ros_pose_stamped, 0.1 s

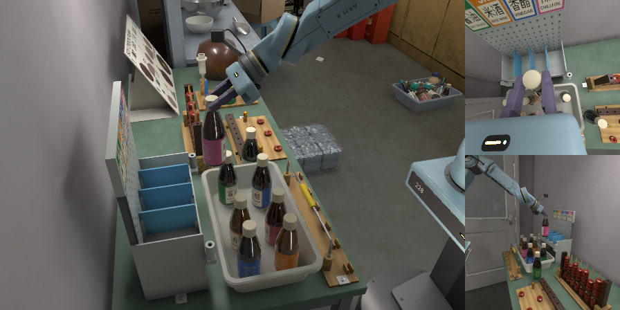R 694 -129 355, 84 3 -55, 4 -100 0, 27. Base. Camera 781 545 726, -15 -78 -61, -98 20 -2
pose: {position: {x: 0.6943, y: -0.1289, z: 0.3552}, orientation: {x: -0.879, y: -0.016, z: -0.476, w: 0.010}}
gripper: {position: 0.0272}
base: {forward: 0.0000, left: 0.0000, turn_left: 0.000}

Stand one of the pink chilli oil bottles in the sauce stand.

pose: {position: {x: 0.7376, y: -0.1471, z: 0.3672}, orientation: {x: -0.878, y: -0.049, z: -0.476, w: 0.023}}
gripper: {position: 0.0190}
base: {forward: 0.0001, left: 0.0000, turn_left: 0.000}
